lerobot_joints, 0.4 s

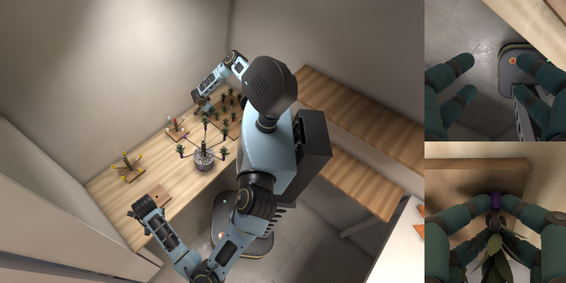R joints 57 72 -108 82 68 -62 64, 300 -541 39, -26 -33 -91, 78 -62 0, 7, tips 19 -11 130, 19 12 130, -19 6 128, -19 -6 128. L joints 31 49 -41 110 56 -99 132, 430 244 194, 0 0 -100, 0 -100 0, 39, tips 19 27 131, 19 -28 131, -19 -28 131, -19 28 131. Torso joints 771. Base. Camera 180 474 1201, 5 -55 -83, -99 -11 1
{"right_j1.pos": 57.5, "right_j2.pos": 71.8, "right_j3.pos": -107.6, "right_j4.pos": 81.9, "right_j5.pos": 67.6, "right_j6.pos": -62.0, "right_j7.pos": 63.6, "right_grip.pos": 6, "right_thumb_x.pos": 18.9, "right_thumb_y.pos": -10.8, "right_thumb_z.pos": 130.3, "right_index_x.pos": 18.6, "right_index_y.pos": 11.9, "right_index_z.pos": 130.5, "right_middle_x.pos": -18.6, "right_middle_y.pos": 6.3, "right_middle_z.pos": 128.3, "right_ring_x.pos": -18.6, "right_ring_y.pos": -5.9, "right_ring_z.pos": 128.3, "left_j1.pos": 30.8, "left_j2.pos": 48.7, "left_j3.pos": -40.9, "left_j4.pos": 109.9, "left_j5.pos": 56.5, "left_j6.pos": -99.1, "left_j7.pos": 132.1, "left_grip.pos": 35, "left_thumb_x.pos": 18.6, "left_thumb_y.pos": 27.5, "left_thumb_z.pos": 131.2, "left_index_x.pos": 18.6, "left_index_y.pos": -27.5, "left_index_z.pos": 130.9, "left_middle_x.pos": -18.6, "left_middle_y.pos": -27.5, "left_middle_z.pos": 130.9, "left_ring_x.pos": -18.6, "left_ring_y.pos": 27.6, "left_ring_z.pos": 131.2, "t1.pos": 770.9, "forward.pos": 0.0, "left.pos": 0.0, "turn_left.pos": 0.0}

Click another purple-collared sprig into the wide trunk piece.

{"right_j1.pos": 59.7, "right_j2.pos": 75.7, "right_j3.pos": -106.4, "right_j4.pos": 86.9, "right_j5.pos": 66.9, "right_j6.pos": -65.5, "right_j7.pos": 63.2, "right_grip.pos": 0, "right_thumb_x.pos": 19.0, "right_thumb_y.pos": 0.2, "right_thumb_z.pos": 126.1, "right_index_x.pos": 18.6, "right_index_y.pos": -5.3, "right_index_z.pos": 122.4, "right_middle_x.pos": -18.6, "right_middle_y.pos": -3.5, "right_middle_z.pos": 123.3, "right_ring_x.pos": -18.6, "right_ring_y.pos": 3.9, "right_ring_z.pos": 123.3, "left_j1.pos": 30.7, "left_j2.pos": 48.8, "left_j3.pos": -40.9, "left_j4.pos": 109.9, "left_j5.pos": 56.5, "left_j6.pos": -99.1, "left_j7.pos": 132.1, "left_grip.pos": 35, "left_thumb_x.pos": 18.6, "left_thumb_y.pos": 27.9, "left_thumb_z.pos": 131.3, "left_index_x.pos": 18.6, "left_index_y.pos": -27.7, "left_index_z.pos": 131.7, "left_middle_x.pos": -18.6, "left_middle_y.pos": -27.7, "left_middle_z.pos": 131.7, "left_ring_x.pos": -18.6, "left_ring_y.pos": 27.6, "left_ring_z.pos": 131.5, "t1.pos": 770.9, "forward.pos": 0.0, "left.pos": 0.0, "turn_left.pos": 0.0}
